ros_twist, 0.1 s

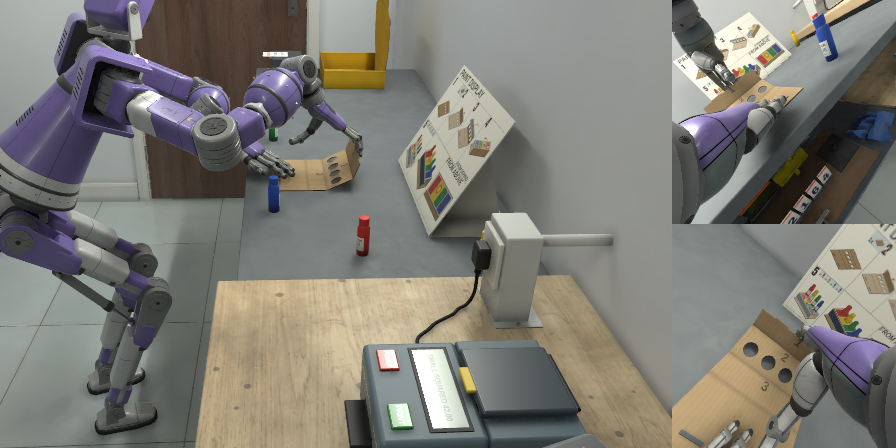R 545 -331 916, -18 5 -98, 95 -26 -18, 96, tips 15 -36 106, 21 135 103, 4 131 107, -13 132 104. L 386 -251 819, 12 -15 -98, -71 68 -19, 30, tips 56 -104 74, 27 -143 97, 4 -154 101, -18 -145 97. Base. Camera -116 -1782 1566, 38 79 -47, 91 -42 3

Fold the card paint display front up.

right_twist: {linear: {x: -0.060, y: 0.020, z: 0.010}, angular: {x: 0.00, y: 0.00, z: 0.00}}
right_gripper: {position: 0.096}
right_thumb: {thumb_x: 0.000, thumb_y: 0.000, thumb_z: 0.000}
right_index: {index_x: 0.001, index_y: -0.019, index_z: 0.010}
right_middle: {middle_x: 0.000, middle_y: 0.000, middle_z: 0.000}
right_ring: {ring_x: 0.000, ring_y: 0.000, ring_z: 0.000}
left_twist: {linear: {x: 0.000, y: 0.000, z: 0.000}, angular: {x: 0.00, y: 0.00, z: 0.00}}
left_gripper: {position: 0.015}
left_thumb: {thumb_x: 0.000, thumb_y: 0.000, thumb_z: 0.000}
left_index: {index_x: 0.000, index_y: 0.000, index_z: 0.000}
left_middle: {middle_x: 0.000, middle_y: 0.000, middle_z: 0.000}
left_ring: {ring_x: 0.000, ring_y: 0.000, ring_z: 0.000}
cmd_vel: {linear: {x: 0.000, y: 0.000}, angular: {z: 0.00}}
